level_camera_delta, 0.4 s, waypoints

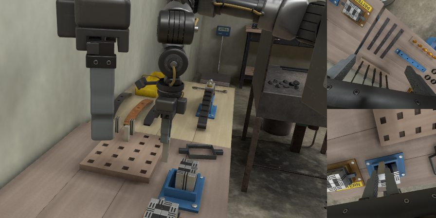R 34 372 747, -1 100 0, 23 0 97, 16. L -59 131 333, 0 100 0, 16 0 -99, 110. Base. Camera 537, 3 36 93, 100 -8 0

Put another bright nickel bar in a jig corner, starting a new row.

R501499480499500500496 L500500501 B500500500
